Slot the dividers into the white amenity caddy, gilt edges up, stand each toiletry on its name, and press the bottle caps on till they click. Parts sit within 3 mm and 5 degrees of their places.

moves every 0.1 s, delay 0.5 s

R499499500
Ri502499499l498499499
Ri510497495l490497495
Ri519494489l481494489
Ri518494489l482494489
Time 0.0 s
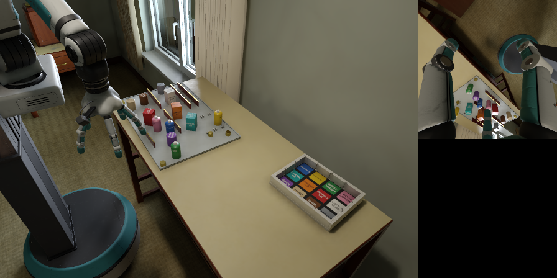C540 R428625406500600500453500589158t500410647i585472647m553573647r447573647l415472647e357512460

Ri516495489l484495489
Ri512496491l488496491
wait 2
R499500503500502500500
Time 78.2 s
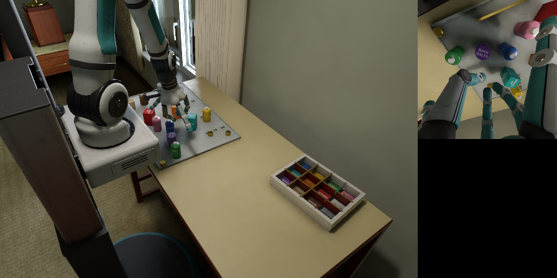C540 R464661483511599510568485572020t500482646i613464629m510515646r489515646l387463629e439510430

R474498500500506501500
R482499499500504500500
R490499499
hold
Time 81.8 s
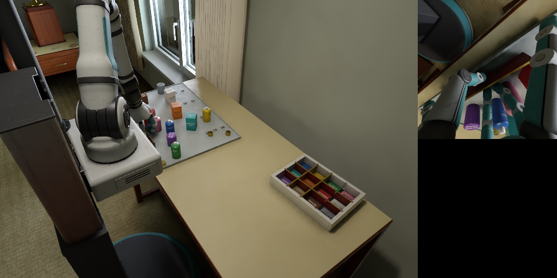C540 R429689491513599509585484551020t500482646i613464629m510515646r489515646l387463629e424532449

Rt500511495i503499497m496495497r504494497
Rt500510496i503499497m496494497r505494496l501500500
Rt500511495
Rt500511495l501500501
Rt500512493l501500501
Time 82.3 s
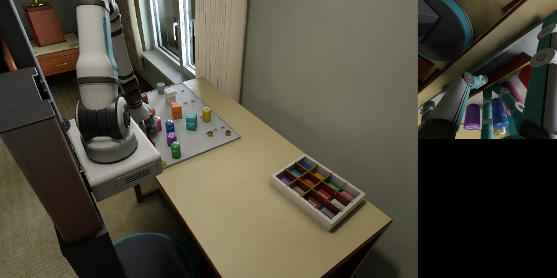C540 R429689491513599509585484551008t500490645i616463627m508511645r492510645l386463628e424532449

Rm496493496r504493496
Rt500511493r504492495
hold
R500498499
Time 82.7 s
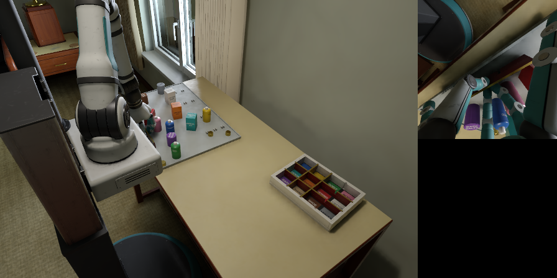C540 R429689491513599509585484551004t500493646i618462624m507510645r493510645l388464629e424532449

R500491499
R500482499
R501470499
R502459498499500501500
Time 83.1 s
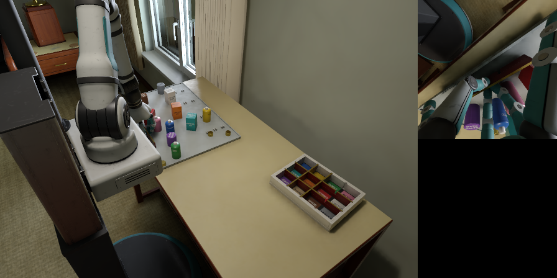C540 R429689491513599509585484551004t500494646i618462624m507511646r493510646l388464629e424532449

R506449495
R515447492498502501500
R534461488498505501500
R553480485499509501500
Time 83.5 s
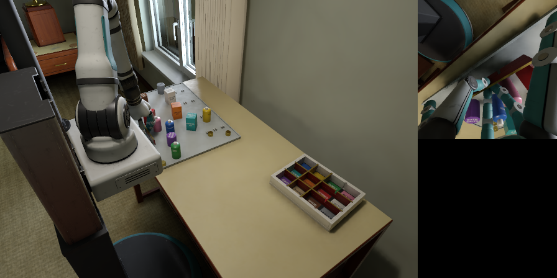C540 R429684491513599509585484551004t500494646i618462624m507511646r493510646l388464629e425530445

R564493483499511501500
R566499479499513500500
R566503474498514500500
R565504468498514500500
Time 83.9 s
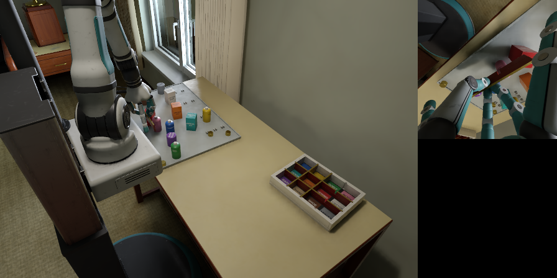C540 R434663489512599507586486550004t500494646i618462624m507511646r493510646l388464629e427521424

R561505462499515500500
R557505458499516500500
R553505456498517500500
R552505457498517500500
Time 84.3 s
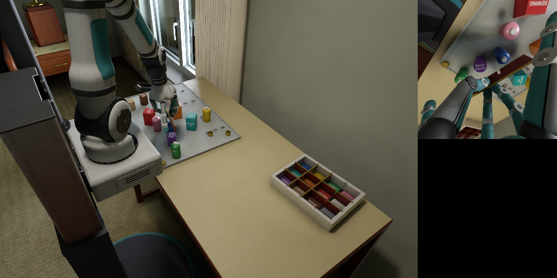C540 R460660481510599505593489535004t500494646i618462624m507511646r493510646l388464629e432520416

R555505462499517500500
R558505465499518501500
R560505467499518501500
R560505467499518501500
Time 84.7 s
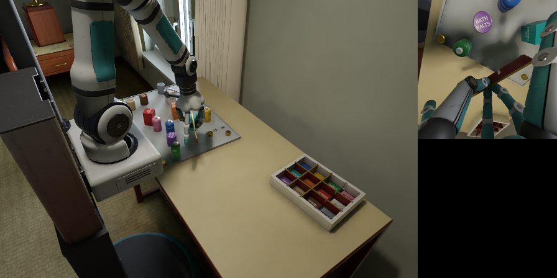C540 R489663463508600501599492510004t500494646i618462624m507511646r493510646l388464629e440521416

R560505467499518501500
R560505468499518501500
R560506468499518501500
R560506467499517501500
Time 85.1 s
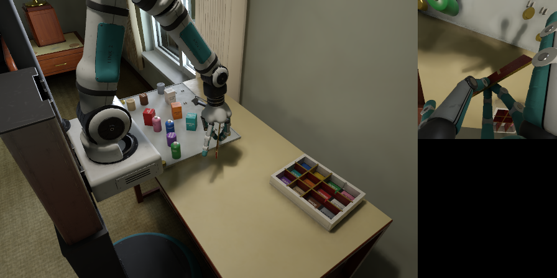C540 R513665449505600498599494485004t500494646i618462624m507511646r493510646l388464629e453524417

R560505467499517501500
R559505467500516501500
R559505468500515501500
R559505468500515500500
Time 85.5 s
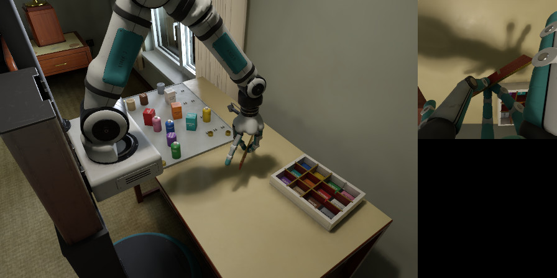C540 R535666438502600497593497462004t500494646i618462624m507511646r493510646l388464629e466528417

R558505468500514499500
R557506469499513499500
R555506470499511499500
R551507473500509499500
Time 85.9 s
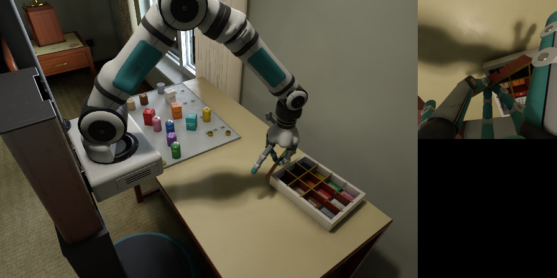C540 R561669424498600497581500441004t500494646i618462624m507511646r493510646l388464629e483539413

R539507479500506499500
R526507486
R513506493499501499500
R503506498
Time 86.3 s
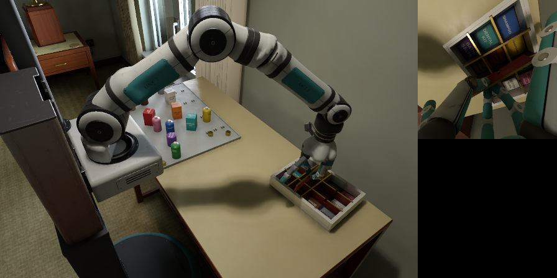C540 R590671410497600497566500425004t500494646i618462624m507511646r493510646l388464629e502559407

R499504500
R499502500500500499500
hold
hold
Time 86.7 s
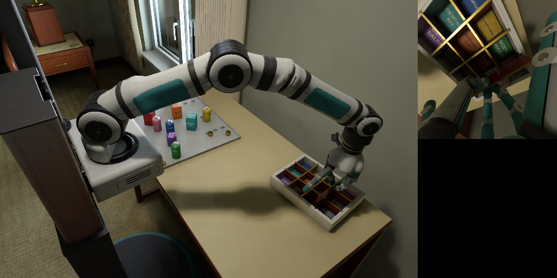C540 R602674403497600498562500421004t500494646i618462624m507511646r493510646l388464630e509571404

hold
hold
hold
R497498501
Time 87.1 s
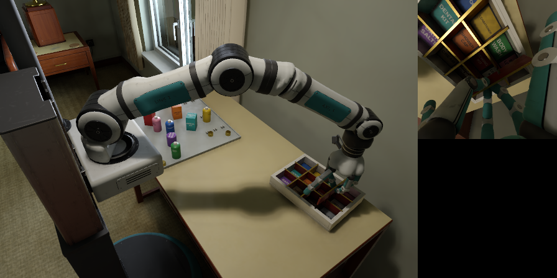C540 R603676403498600497561499421004t500494646i618462624m507511646r493510646l388464629e510574404

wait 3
R497502500499499499500
R496504501497499498500
R497502501
R498500500
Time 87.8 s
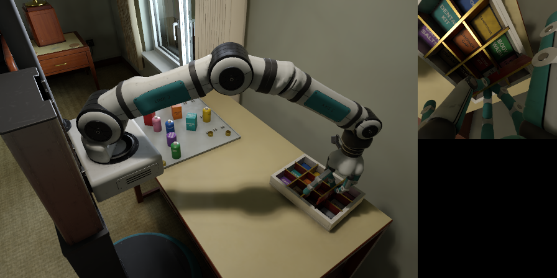C540 R602676403498600497561499421004t500494646i618462624m507511646r493510646l388464630e510573404

hold
R499499500
hold
hold
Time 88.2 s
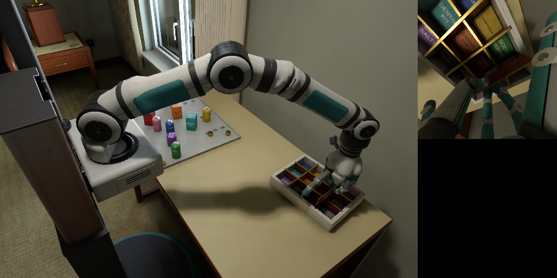C540 R602678403499600495562496422004t500494646i618462624m507511646r493510646l388464629e509572404

R499500500500500499500
R499501500501500499500
R498501500
R498502499
R499502499
R500501499
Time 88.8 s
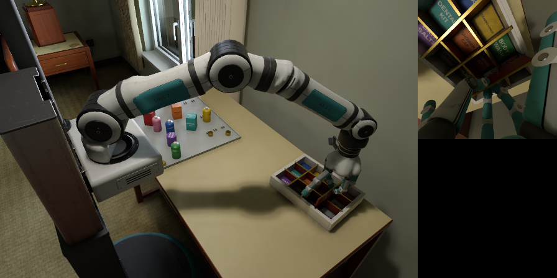C540 R602678403499600495562496422004t500494646i618462624m507511646r493510646l388464629e509571404

R500500498
R500501498
R500502499
R500503501
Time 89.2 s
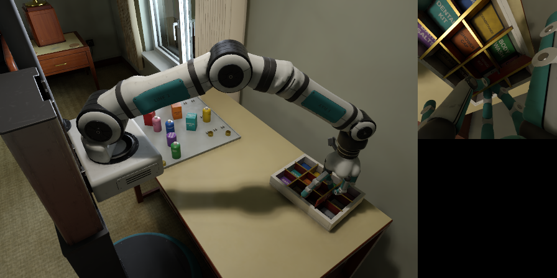C540 R602679403500600496562497422004t500494646i618462624m507511646r493510646l388464630e509572404

R500502502
R499501502
R497501502
R497501502500500499500
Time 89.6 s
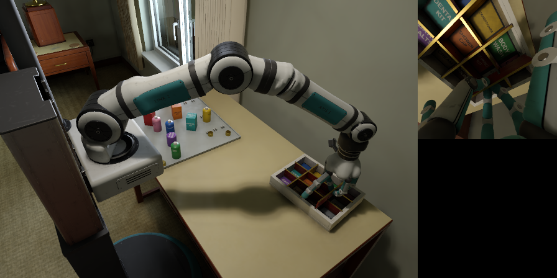C540 R602680403500600496562497422004t500494646i618462624m507510646r493510646l388464629e510573404

R498502500501500498500
R498502498502500497500
R498501498
hold
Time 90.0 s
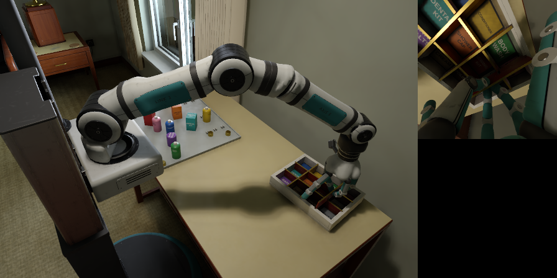C540 R602681403500600496562497422004t500494646i618462624m507510646r493510646l388464630e510574404

hold
R499502500501500499500
R499503500502500498500
R499502499502500498500
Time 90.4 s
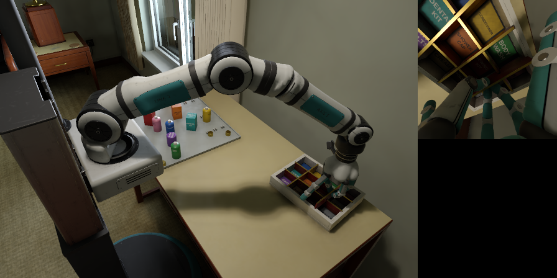C540 R602683403502600497562496422004t500494646i618462624m507511646r493510646l388464630e510572404

hold
R499499499
R500500498
hold
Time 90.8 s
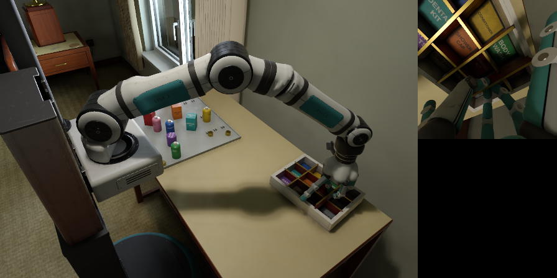C540 R602684403504600498562496422004t500494646i618462624m507511646r493510646l388464630e510572403

R501500500
R500500501
R499500501
R499501500
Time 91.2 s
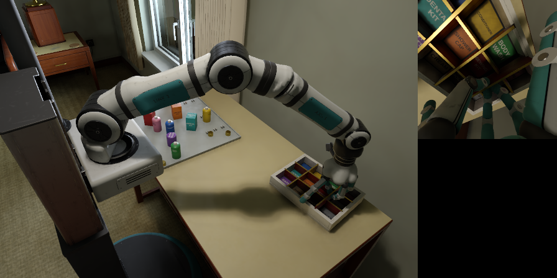C540 R602684403505600500562497422004t500494646i618462624m507510646r493510646l388464629e510572403

hold
hold
hold
R500504500497500500500
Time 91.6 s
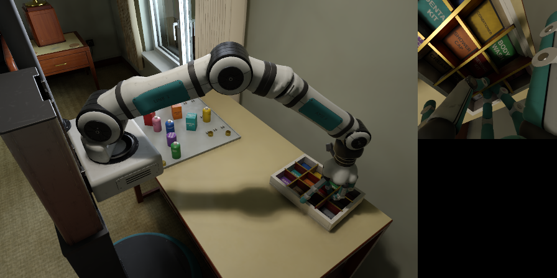C540 R602684403505600500562497422004t500494646i618462624m507510646r493510646l388464629e510572403

R500508500495501501500
R500508500
R500505500
hold
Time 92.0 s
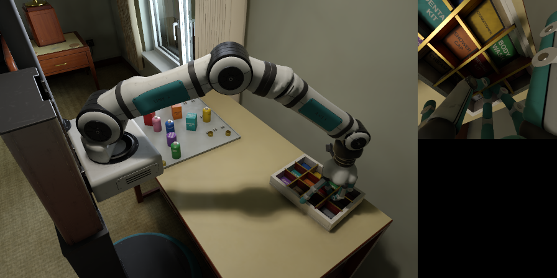C540 R602685403505600500562497422004t500494646i618462624m507510646r493510646l388464630e510572403

hold
Rt500508495m497495497r503494496
R499500500t500503498m499498499r501498499
Rt500499500i501500500m500501500r500501500
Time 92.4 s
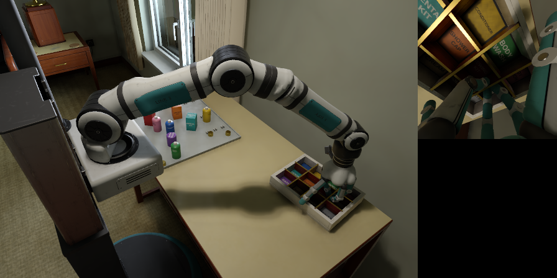C540 R602688403504600495561494421004t500494646i618462624m507510646r493510646l388464629e511575404

hold
Rm501501500r499501500
R499498500t500500499
R499491499t500497500m502502500r498502500
R498482500t500490499i498500502m504505500r496505500
R495470503t500483500i497501504m507508501r494509501l499500500
R490462509t500485500i496501504m508510501r492510501
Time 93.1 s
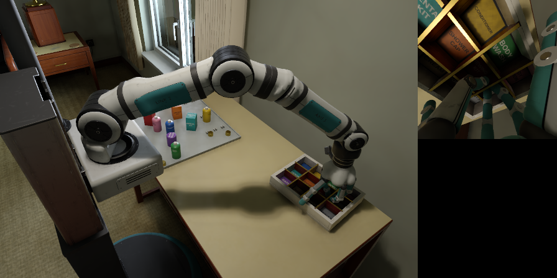C540 R602688403504600495561494421007t500492646i618462624m507511646r492511646l388464630e511575404

R477464525t500488501i496501504m508511501r492511501
R463472540500501501500t500490500m508511500r492510500
R455482549500502501500t500490500i501499499m508510500r493510500
R453490551t500492500m505507500r495507500
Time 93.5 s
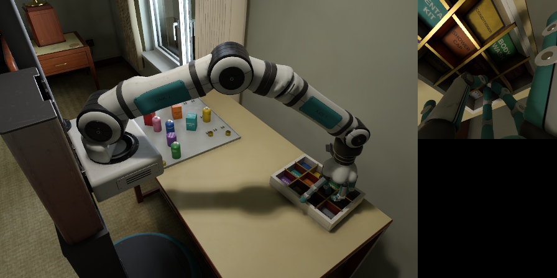C540 R602683403504600495561494421016t500486646i618462624m510514646r490514646l388464629e510573404

R451496552501502501500i502499498m502503500
R451499552501502501500r500501500
R452500551501502501500m499499500r501499500
R452500551501502501500
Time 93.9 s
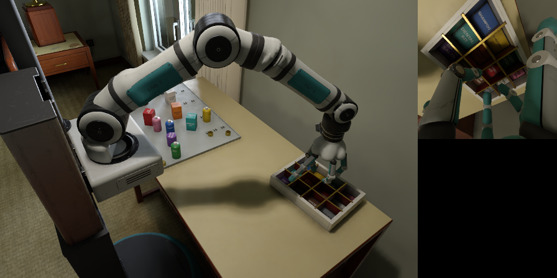C540 R590670415504600495560494421048t500469646i611464631m519526646r481526646l387464629e502558409

R452500551501502501500
R452500551501503501500
R452499552501503501500
R452499552501502501500
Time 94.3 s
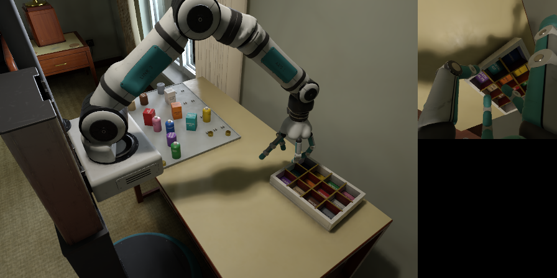C540 R570669438504600495558494419060t500463646i613463629m522531647r477531647l387464629e490546418

R452500551501502501500
R453500551502503501500
R453500551502503501500
R453499551502503501500
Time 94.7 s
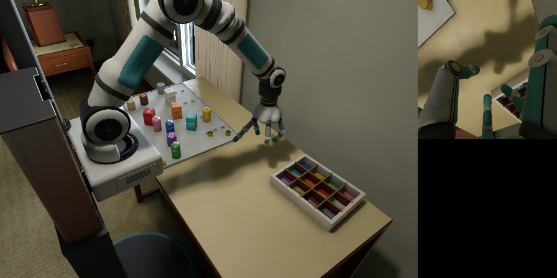C540 R549669461503600496555495417058t500463646i613463629m522530647r478530647l387464629e480539427

R453499551
R453500551501502501500
R453500551501503501500
R453500550502503501500
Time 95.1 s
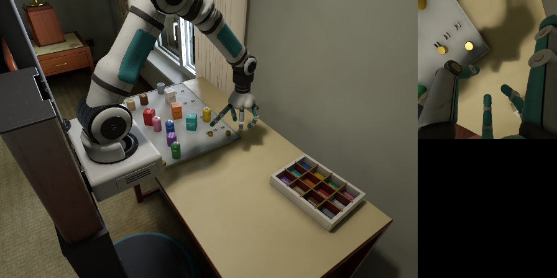C540 R525669486502600497551497414058t500463646i613463629m522530647r478530647l387464629e468537438

R453499550502503500500
R452499551
R452500551501502501500
R453500550502503501500
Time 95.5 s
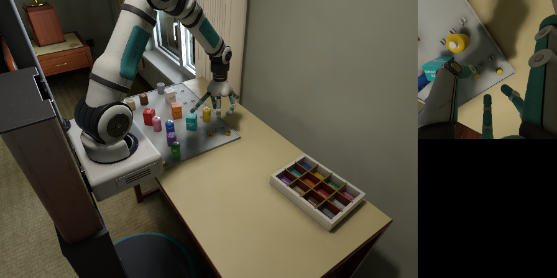C540 R507669506501600498549497413058t500463646i613463629m522530647r478530647l387464629e462537445

R454499551502503501500
R453499551501502501500
R452500551501502501500
R452500550501502500500
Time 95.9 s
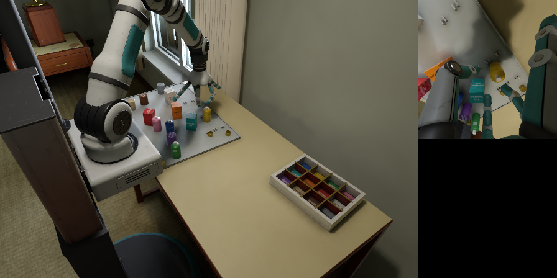C540 R483670531501600499545498411058t500463646i613463629m522530647r478530647l387464629e452543458

R453499550501502500500
R453500550
R456501547501501500500
R460502542501501500500
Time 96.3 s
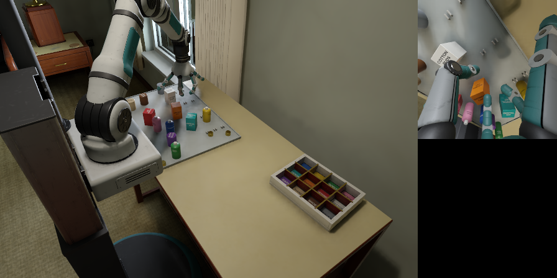C540 R465670551500600499542499409058t500463646i613463629m522530647r478530647l387464629e446549467

R470503532501501501500
R480505521
R490505510
R497505502
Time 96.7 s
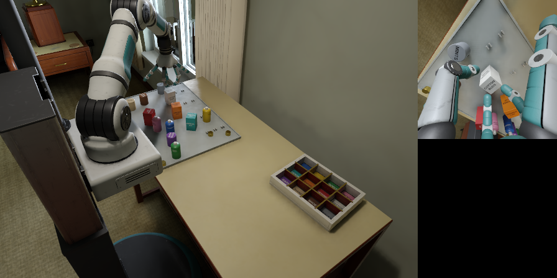C540 R444670573501600499539499408058t500463646i613463629m522530647r478530647l387464629e437563479

R500503499
R500501499
R500500499
hold
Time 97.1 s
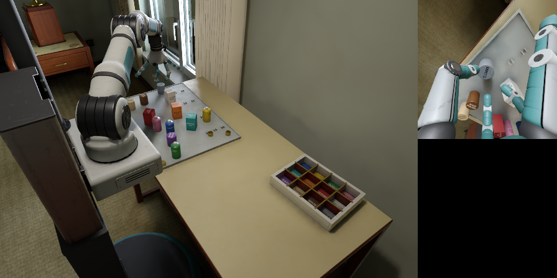C540 R432673586500600500538500408058t500463646i613463629m522530647r478530647l387464629e431580487

hold
hold
hold
hold
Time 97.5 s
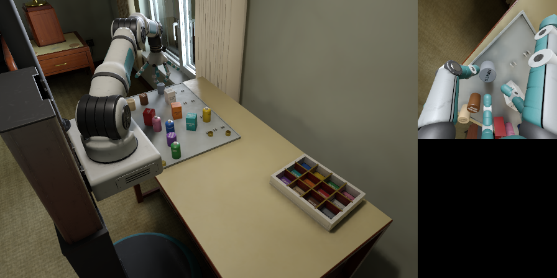C540 R432674586500600500538500408058t500463646i613463629m522530647r478530647l387464629e430583488

R500499497
R501498496
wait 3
R499509498t500502500m499498500r501498500
R500518497500501499500t500506500m497495500r503495500
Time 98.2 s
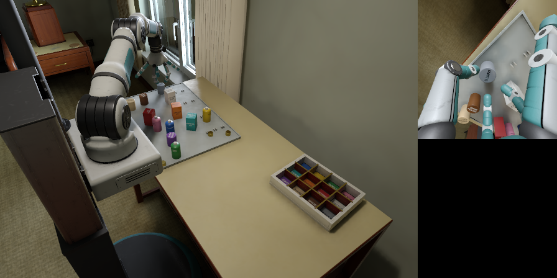C540 R432674586500600500538500408058t500463646i613463629m522530647r478530647l387464629e430582488

R500521498t500509500m495492500r505492500
R500516498t500510500m493491500r507491500
R500511498t500502499i499501501m498498499r502498499
R500506498t500506498i498501502m496495498r504495498l502500501
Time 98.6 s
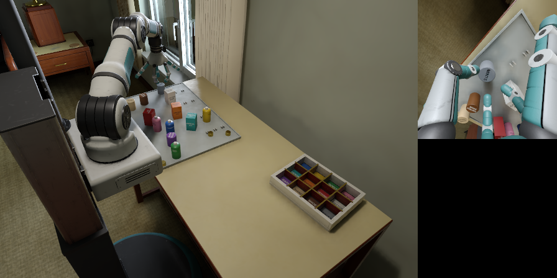C540 R432674586500600500538500408058t500463646i613463629m522530647r478530647l387464629e430582488

R499503499t500506497i496501503l503501503
R499500499t500508498i495502504m497495498r504495498l505502504
Rt500507498i494502505m496494498r504494498l506502505
Rt500508497i494502505m496493497r504493497
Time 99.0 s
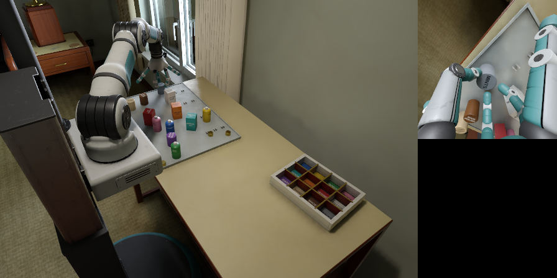C540 R432682586501600500538500407042t500471646i613463629m517523647r483524647l387464629e430586489

Ri494502504m495493497l506502505
Rt500509496i494502504m495492496r505492496l506502504
R500498498t500510495i494502504l505502504
R500491498t500511495i495502503m494491496r506491496l504501502
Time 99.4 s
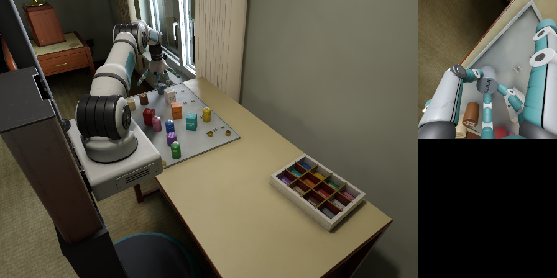C540 R432684586501600500538500407038t500474646i608465633m516522646r484522646l391465633e430587489

R501481497i495502503m494491495l504501503
R504467494t500512494i496501503m493490495r506490495
R508459487t500513494i496501502r507489495l504501502
R518458475t500514493i496501502m492489494r507489494l502501501
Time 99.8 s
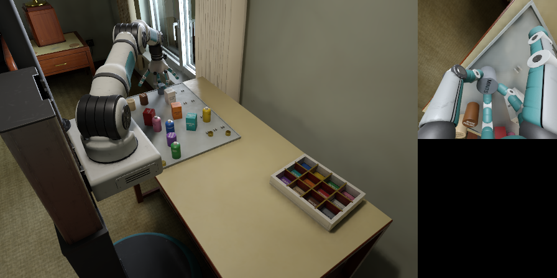C540 R432684586501600500538500407037t500474646i602467638m516522646r484522646l397467638e430587489

R527463464
R535472455t500515493i497501502m492488494r508488494l504501502
R540482449
R542491446
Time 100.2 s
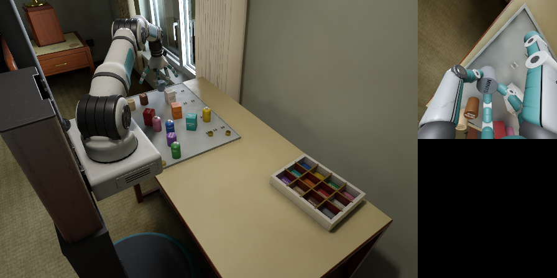C540 R434675584501600500538500407036t500474646i596469642m516521646r484522646l402468641e431577486

R542497446t500516492i498501501m492489494l504501502
R543499446
R543500446
R543500445
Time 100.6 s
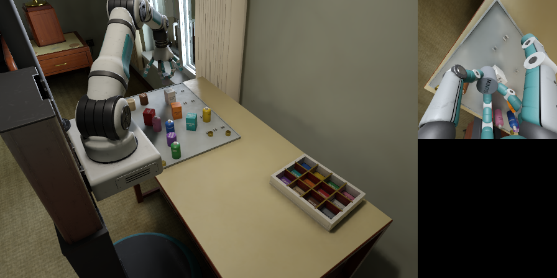C540 R444662571501600501538500407036t500474646i592470643m516521646r485521646l405469642e435559477

R542500445
R542499446
R543500446
R543500446
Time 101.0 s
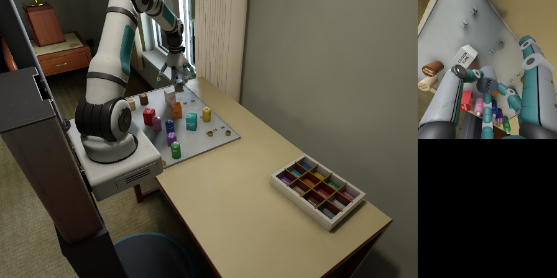C540 R463660548500600501538500407036t500474646i590471645m516521646r485521646l410470645e443544463

R543500446500499500500
R542500446
R543500446
R543500446
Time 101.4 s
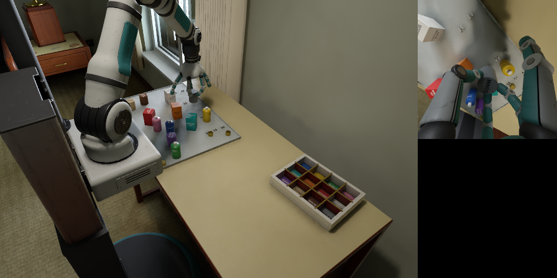C540 R482661525500600501538501407036t500474646i590471645m516521646r485521646l410471645e449536450

R543500445
R543500445
R543500446
R543500447
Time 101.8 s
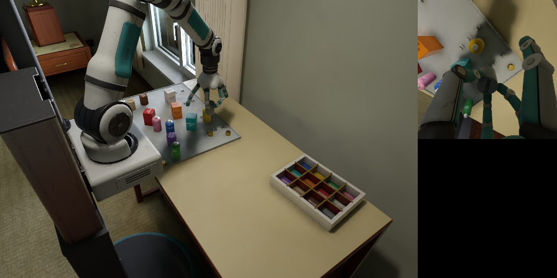C540 R504661500500600501538501408036t500474646i590471645m516521646r485521646l410471645e457531437

R544500447
R544500446
R543501445
R543500446
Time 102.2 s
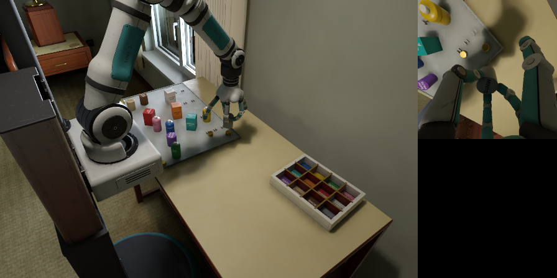C540 R520662479500600501538501408036t500474646i590471645m516521646r485521646l410471645e462530430

R543500446r507488494
R544500446
R543501446
R543501447
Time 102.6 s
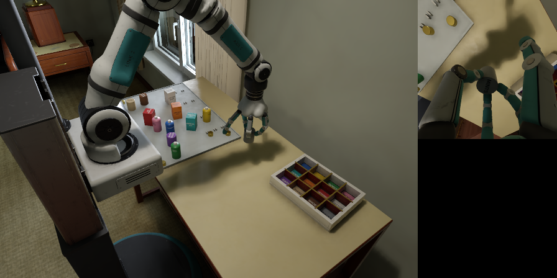C540 R542662454500600501538501408036t500474646i590471645m516521646r485521646l410471645e473533421

R543500447
R543501447
R542502447
R540506449
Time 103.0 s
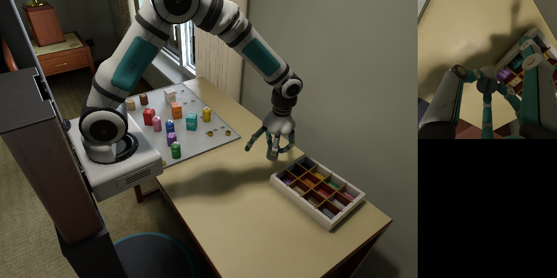C540 R558663433500600501538501408036t500474646i590471645m515521646r484521646l410471645e480537414

R538509452
R528512464
R517514478
R508513490
